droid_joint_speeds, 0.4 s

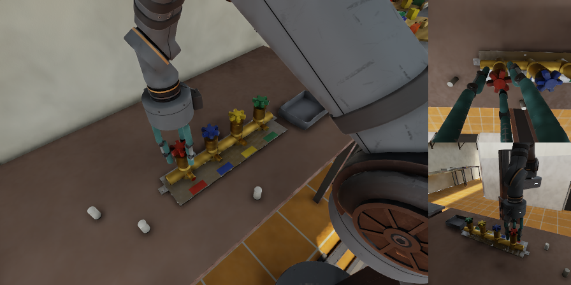R joints 4 37 47 99 -10 39 130, 511 -272 97, 0 0 -100, -4 -100 0, 50. Torso joints 816. Base. Camera 364 92 552, 10 -67 -74, -99 -9 -6

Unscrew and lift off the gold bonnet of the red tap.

[0.00, 0.00, 0.00, 0.00, 0.00, 0.00, 0.00, 0.76, 0.000, 0.000, 0.000, 0.000]
